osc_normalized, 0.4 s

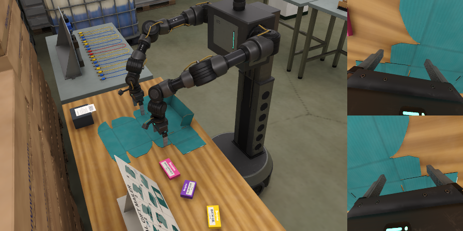R 636 -155 42, 0 7 -100, 0 -100 -7, 110. L 636 143 43, -1 -7 -100, 0 -100 7, 110. Base. Camera 1062 1253 1117, -33 -71 -62, -88 47 -7

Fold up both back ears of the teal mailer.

[-0.001, 0.002, -0.001, 0.001, 0.002, 0.007, -1.00, 0.000, 0.000, 0.000, 0.000, 0.000, 0.000, -1.00, 0.000, 0.000, 0.000]
